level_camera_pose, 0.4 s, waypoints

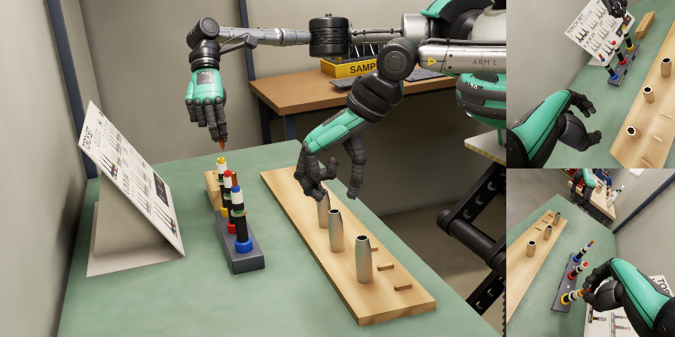R -110 328 1203, 1 100 0, -3 0 -100, 1, tips 15 38 124, 24 55 126, 6 53 125, -10 42 59, -22 40 53. L 83 340 850, 0 100 -1, 95 -1 -31, 34, tips 15 -22 124, 24 -71 125, 6 -71 125, -10 -40 66, -21 -39 59. Base. Camera 519, -4 32 95, 99 12 0
R473582551501600500497500400001t500500500i500500500m500500500r500500500l500500500 L521585463500600499595499469034t500500500i500500500m500500500r500500500l500500500 B500500500

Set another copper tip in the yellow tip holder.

R471584549501600500496500400000t501504499i499496499m500499500l501500502 Lr500499500l500500499
